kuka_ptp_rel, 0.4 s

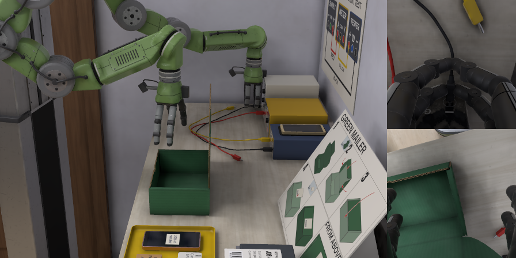R joints -22 -40 78 73 58 -145 -10, 381 -76 138, 0 0 -100, 0 100 0, 126, tips 18 -74 147, 18 74 147, -18 74 147, -18 -74 147. L joints 33 28 24 37 35 -110 -75, 527 490 32, -2 -1 -100, -23 97 0, 0, tips 19 5 146, 18 -4 147, -18 -11 145, -18 10 145. Torso joints 813. Base. Camera 788 -1403 719, -23 89 -38, 97 25 0

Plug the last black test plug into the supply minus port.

R: PTP_REL {A1 0.06, A2 0.27, A3 -0.08, A4 -0.25, A5 0.02, A6 0.00, A7 -0.06}
L: PTP_REL {A1 -0.43, A2 3.00, A3 -2.12, A4 -2.15, A5 -0.86, A6 1.70, A7 -0.39}
L: GRIP(0.4)
